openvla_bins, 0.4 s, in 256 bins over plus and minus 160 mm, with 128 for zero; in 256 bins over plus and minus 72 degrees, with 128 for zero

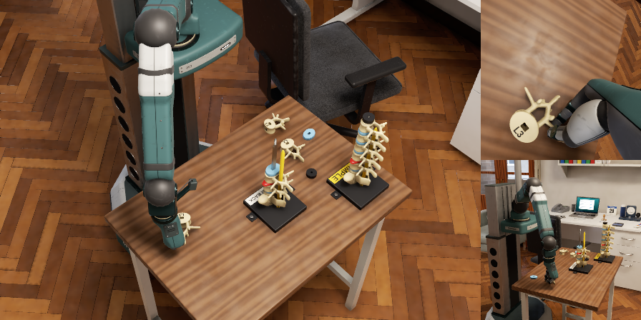R -181 187 1641, -21 6 98, 27 96 0, 0, tips 15 38 125, 16 53 126, 6 43 71. Base. Camera 2183, 0 -63 -78

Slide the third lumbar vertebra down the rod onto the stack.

129 129 127 128 124 123 0 128 128 128 128 128 128 128 128 125 128 128 128
